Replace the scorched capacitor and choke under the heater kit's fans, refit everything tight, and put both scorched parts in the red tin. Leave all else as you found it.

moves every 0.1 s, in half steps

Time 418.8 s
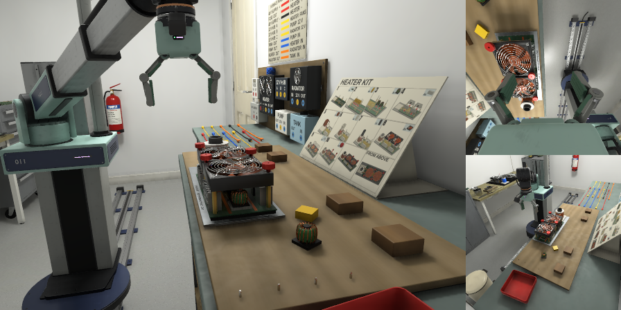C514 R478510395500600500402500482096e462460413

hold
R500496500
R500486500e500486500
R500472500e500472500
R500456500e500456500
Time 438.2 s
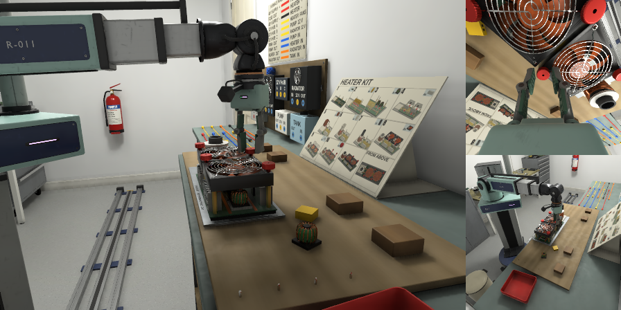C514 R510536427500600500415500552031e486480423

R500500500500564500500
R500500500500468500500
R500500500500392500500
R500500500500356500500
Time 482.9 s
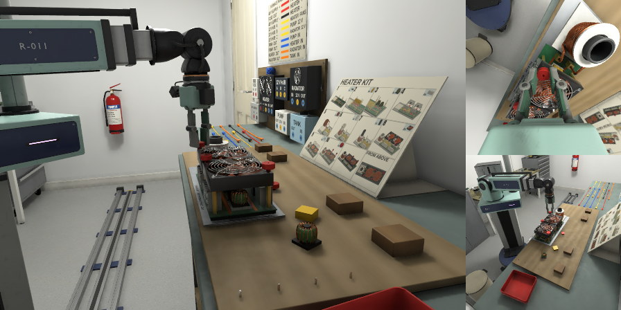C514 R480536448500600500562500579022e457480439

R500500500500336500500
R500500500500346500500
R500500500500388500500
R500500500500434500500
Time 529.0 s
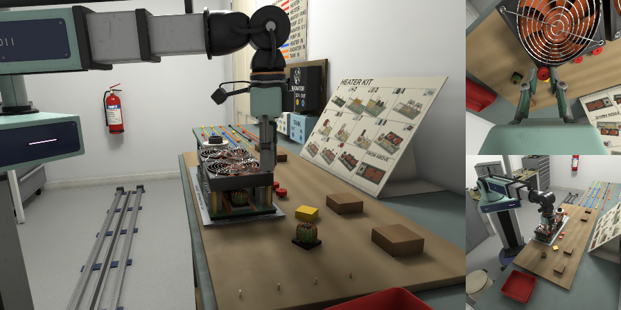C514 R516537396500600500529500596023e491480397

hold
hold
hold
R500500500500548500510
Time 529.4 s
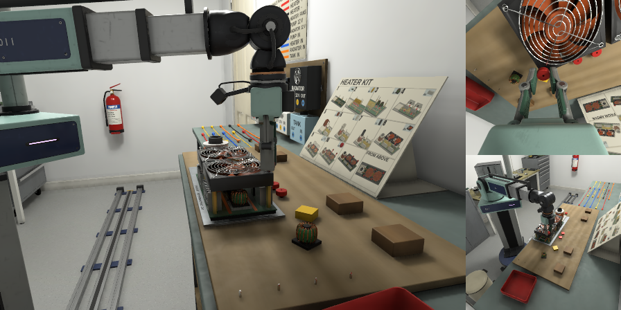C514 R516537396500600500525500597023e491480397

R500500500500598500507
R500500500500640500500
R500500500500656500500
R500500500500660500500
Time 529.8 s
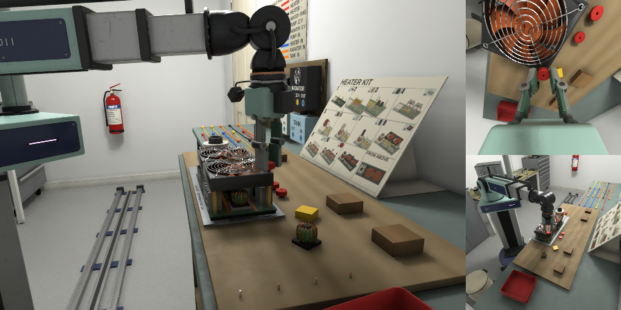C514 R516537396500600500583500555023e491480397

R500500500500662500500
R500500500500662500500
R500500500500664500500
R500500500500664500500
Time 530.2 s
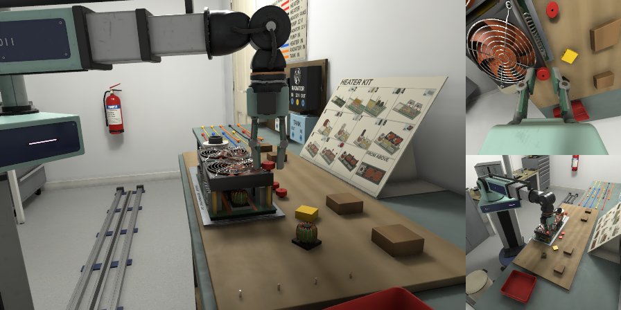C514 R516537396500600500595500469030e491480397

R500500500500664500500
R500500500500662500500
R500500500500662500500
R500500500500662500500
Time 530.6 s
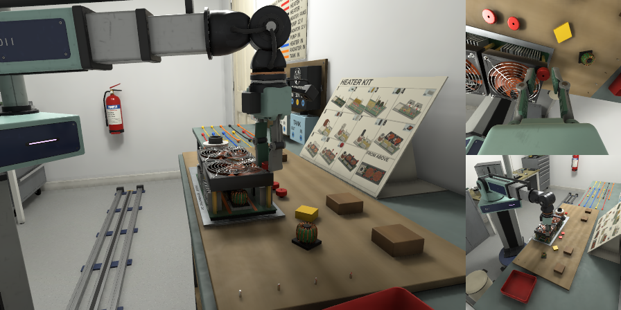C514 R516537396500600500536500407030e491480397

R500500500500662500500
R500500500500664500500
R500500500500664500500
R500500500500664500500
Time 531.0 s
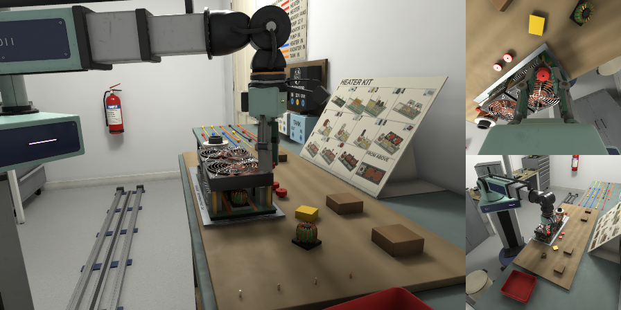C514 R516537396500600500449500414030e491480397

R500500500500662500500
R500500500500662500500
R500500500500662500500
R500500500500664500500
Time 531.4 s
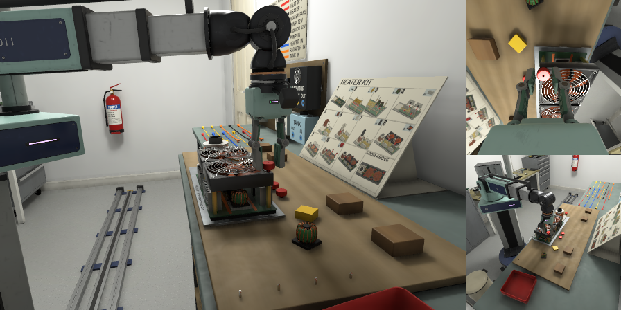C514 R516537396500600500401500486030e491480397

R500500500500664500500
R500500500500664500500
R500500500500662500500
R500500500500662500500
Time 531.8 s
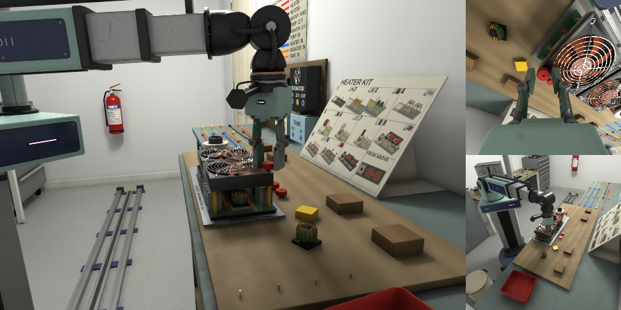C514 R516537396500600500420500560030e491480396

R500500500500646500487
R500500500500564500500
R500500500500468500500
R500500500500392500500
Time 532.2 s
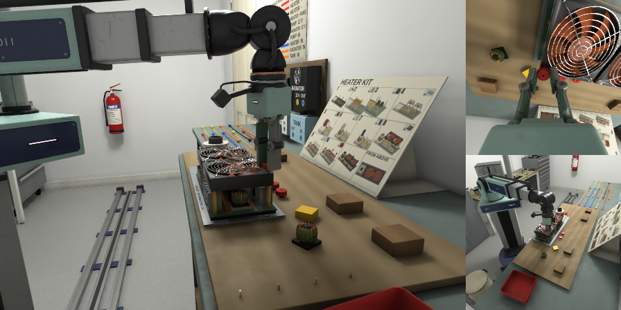C514 R516537396500600500449500586023e491480396

R500500500498356500500
R500500500500342500500
R500500500500340500500
R500500500500338500500
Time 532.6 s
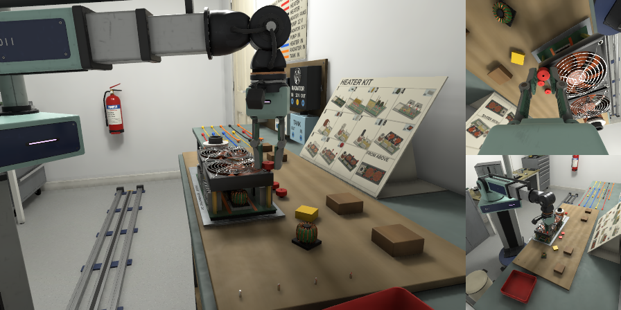C514 R516537396500600500402500519023e491480397

R500500500500338500500
R500500500500336500500
R500500500500336500500
R500500500500336500500
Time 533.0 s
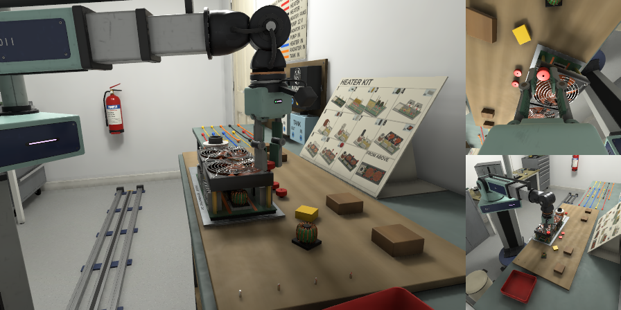C514 R516537396500600500424500435023e491480397

R500500500500336500500
R500500500500338500500
R500500500500338500500
R500500500500338500500
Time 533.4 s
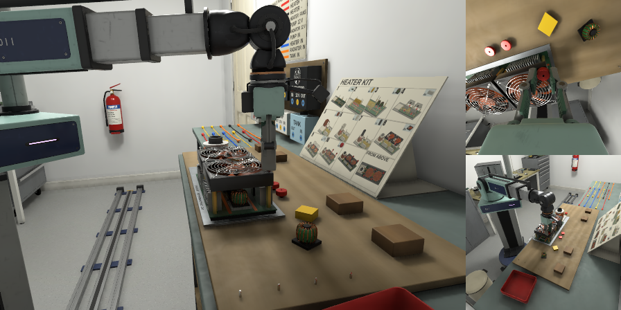C514 R516537396500600500503500400023e491480397

R500500500500336500500
R500500500500336500500
R500500500500336500500
R500500500500336500500
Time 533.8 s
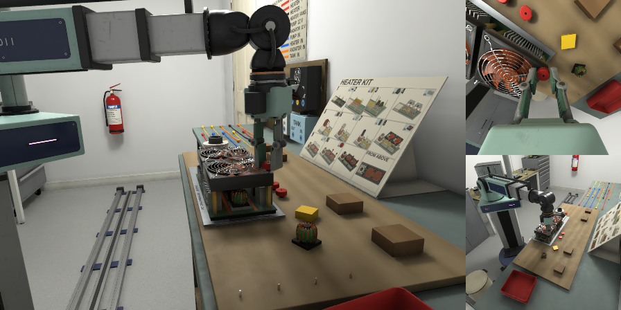C514 R516537396500600500573500432023e491480397

R500500500500338500500
R500500500500338500500
R500500500500338500500
R500500500500336500500
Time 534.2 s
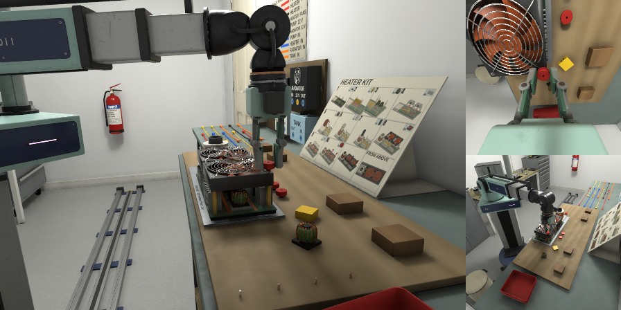C514 R516537396500600500597500525023e491480397

R500500500500336500500
R500500500500336500500
R500500500500346500500
R500500500500386500500
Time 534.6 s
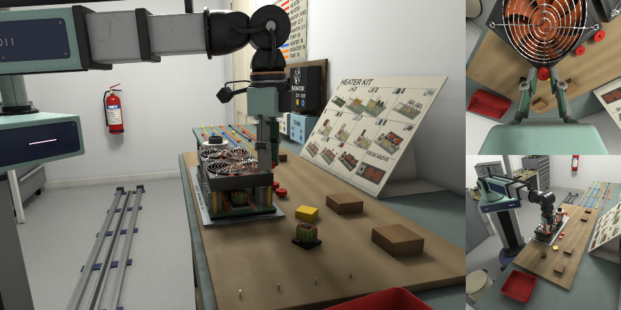C514 R516537396500600500543500590023e491480397

hold
R500500500500472500500
hold
hold
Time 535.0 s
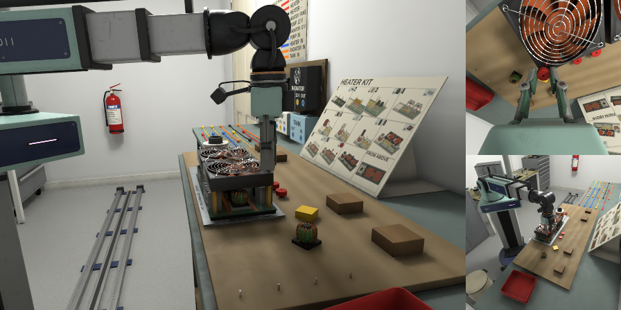C514 R516537396500600500525500597023e491480397

hold
R500500500500550500510
R500500500500600500507
R500500500500640500500
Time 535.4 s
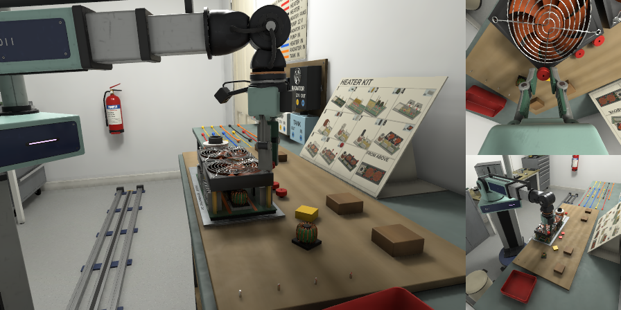C514 R516537396500600500553500585029e491480397

R500500500500654500500
R500500500500660500500
R500500500500662500500
R500500500500662500500
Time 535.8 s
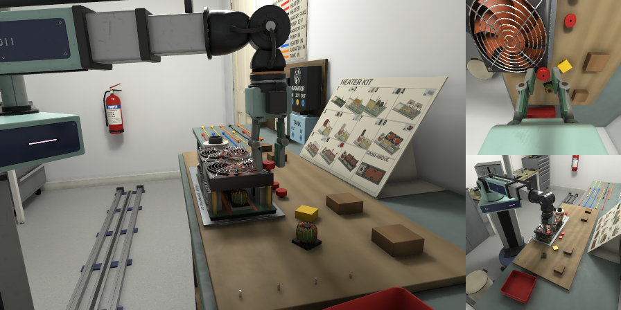C514 R516537396500600500599500514030e491480397

R500500500500662500500
R500500500500664500500
R500500500500664500500
R500500500500664500500
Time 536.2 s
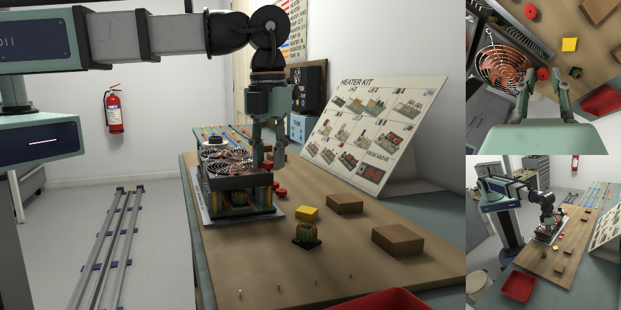C514 R516537396500600500573500431030e491480397

R500500500500662500500
R500500500500662500500
R500500500500662500500
R500500500500664500500
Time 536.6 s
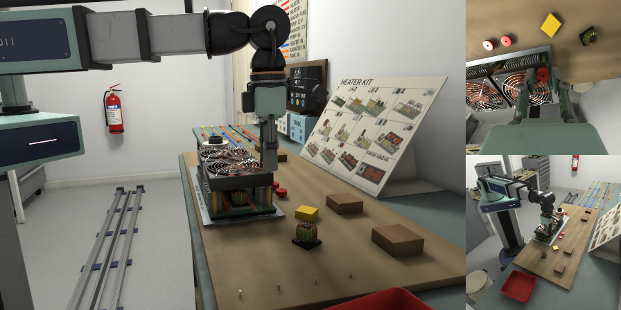C514 R516537396500600500492500400030e491480397

R500500500500664500500
R500500500500664500500
R500500500500662500500
R500500500500662500500
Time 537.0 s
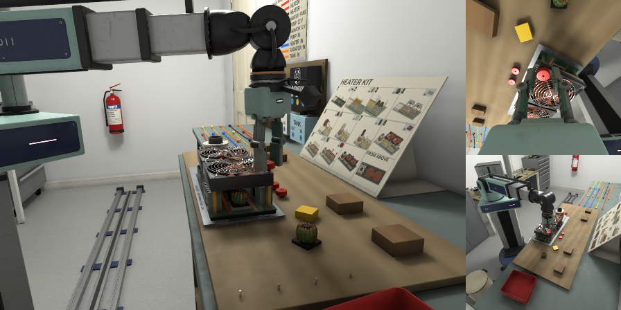C514 R516537396500600500424500436030e491480397

R500500500500662498500
R500500500500664498500
R500500500500664498500
R500500500500664500500
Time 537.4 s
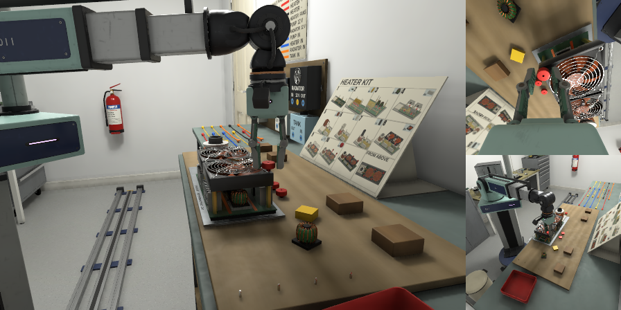C514 R516537396500600500405500530030e491480397

R500500500502662500500
R500500500502662500500
R500500500500646500487
R500500500500564500500
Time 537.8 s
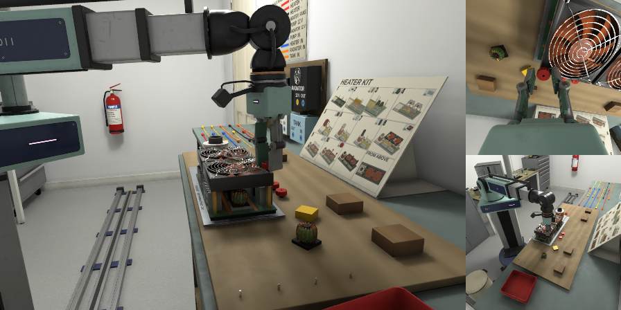C514 R516537396500600500459500591030e491480396

R500500500500468500500
R500500500500392500500
R500500500500356500500
R500500500500342500500
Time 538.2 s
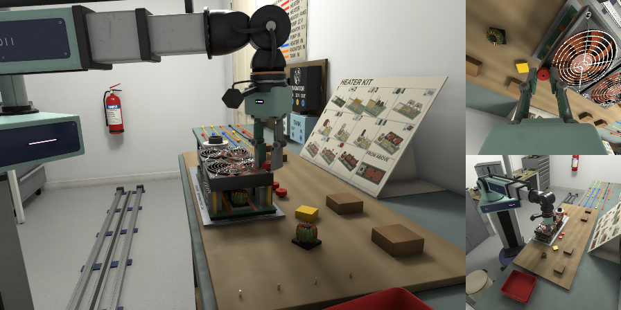C514 R516537396500600500426500568023e491480397

R500500500500340500500
R500500500500338500500
R500500500500338500500
R500500500500336500500
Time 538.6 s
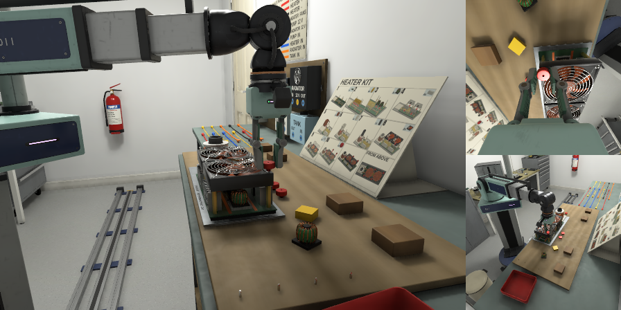C514 R516537396500600500401500486023e491480397

R500500500500336500500
R500500500500336500500
R500500500500338500500
R500500500500338500500
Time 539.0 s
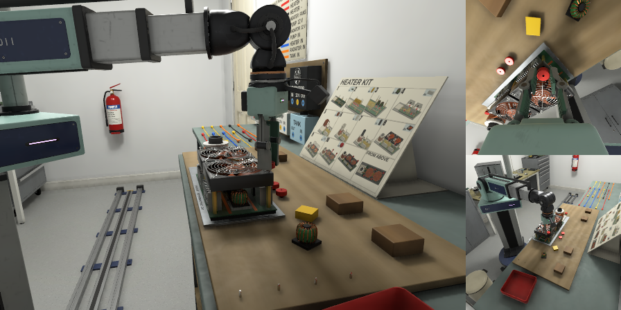C514 R516536396500600500450500414023e491480397

R500500500500336500500
R500500500500336500500
R500500500500336500500
R500500500500338500500
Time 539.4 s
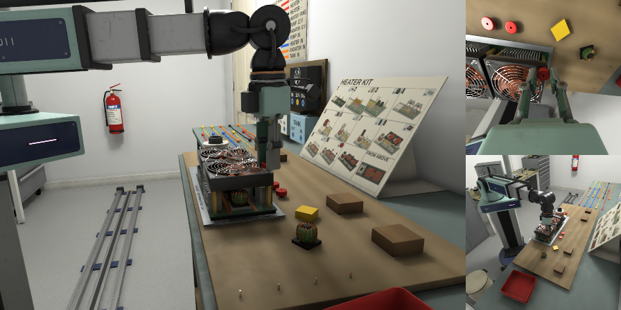C514 R516536396500600500536500407023e491480397

R500500500500338500500
R500500500500336500500
R500500500500336500500
R500500500500336500500
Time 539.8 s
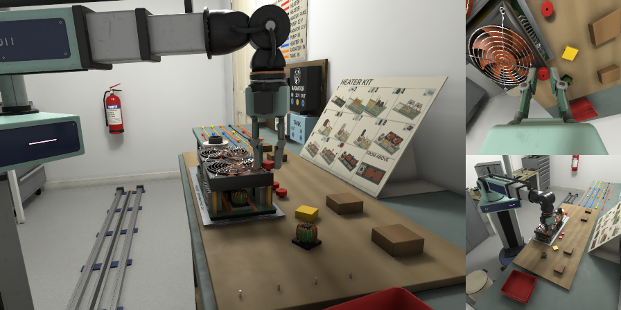C514 R516536396500600500598500481023e491480397

R500500500500338500500
R500500500500338500500
R500500500500338500500
R500500500500336500500
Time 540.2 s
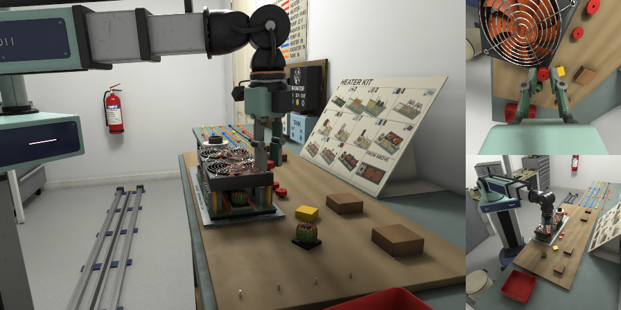C514 R516536396500600500576500565023e491480397

R500500500500344500500
R500500500500386500500
R500500500500434500500
hold
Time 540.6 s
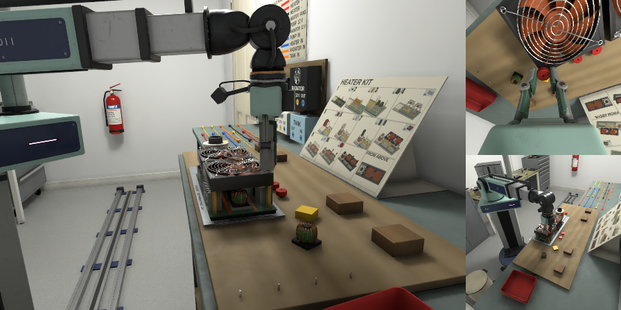C514 R516536396500600500527500596023e491480397

hold
hold
hold
R500500500500550500510
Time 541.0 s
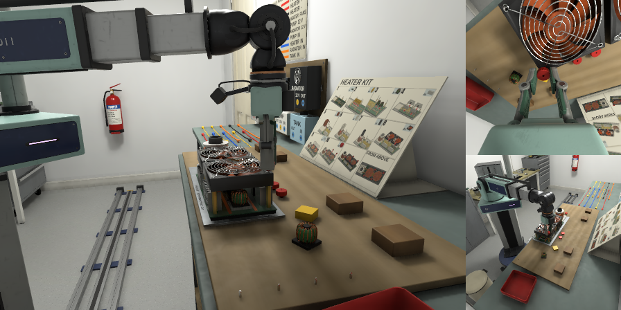C514 R516536396500600500525500597023e491480397

R500500500500600500507
R500500500500640500500
R500500500500654500500
R500500500500660500500
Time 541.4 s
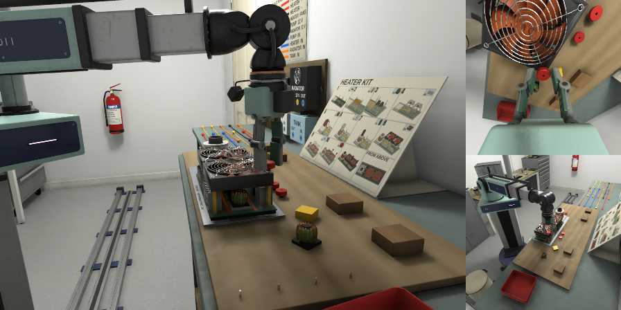C514 R516536396500600500577500564031e491480397

R500500500500662500500
R500500500500664500500
R500500500500664500500
R500500500500662500500
